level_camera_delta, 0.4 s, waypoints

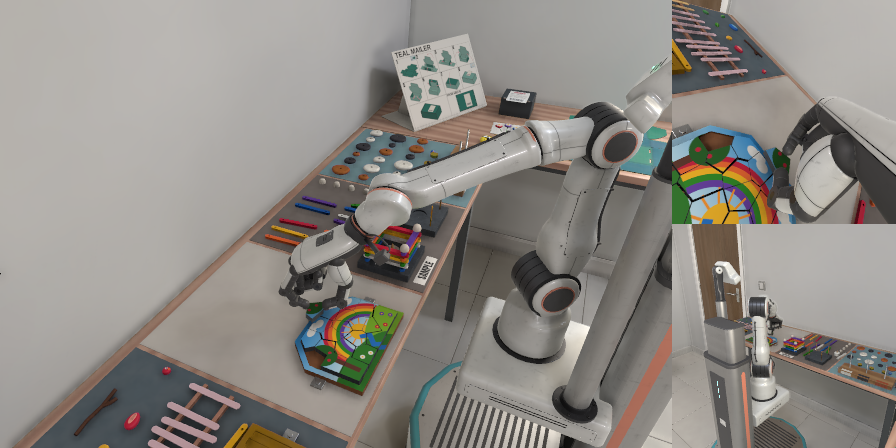R -53 744 760, -6 100 -6, -100 -6 4, 13, tips 24 42 155, 25 88 157, 9 64 89, -14 60 80, -31 59 72. Camera 787, -1 57 82, 100 1 0

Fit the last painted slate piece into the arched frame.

R502501468501553500487t502511496i501490495m500500500r500500500l501500501
